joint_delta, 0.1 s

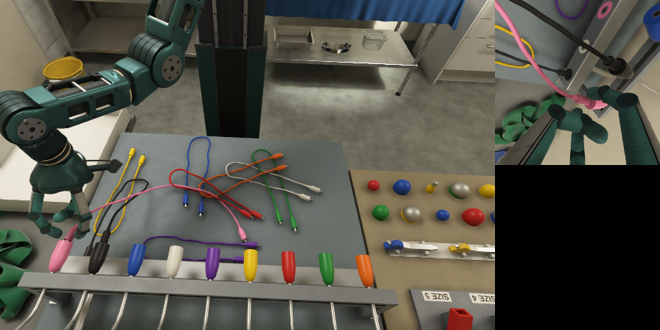R joints 35 35 70 -4 -109 -36, 548 -278 997, 55 -1 -83, 83 0 55, 35, tips 0 30 106, 21 12 152, -21 12 152. Torso joints 824. Base. Camera 780 68 1526, -61 0 -79, -3 100 3

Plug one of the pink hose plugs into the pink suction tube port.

R500491513501495509501t500500500i500499500m500500500
